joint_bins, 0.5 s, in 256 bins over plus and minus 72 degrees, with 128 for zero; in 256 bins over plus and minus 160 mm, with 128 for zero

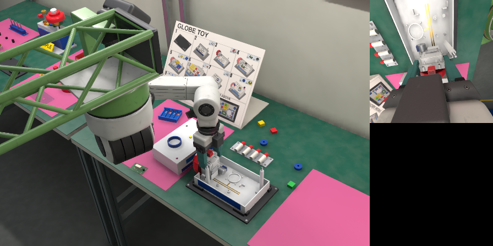R joints -80 75 104 121 -70 -86 38, 646 100 83, 0 0 -100, -99 -17 0, 61. Torso joints 447. Base. Camera 25 -686 1068, 43 64 -64, 78 -62 -8

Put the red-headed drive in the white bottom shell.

128 128 128 128 128 128 128 201 128 128 128 128
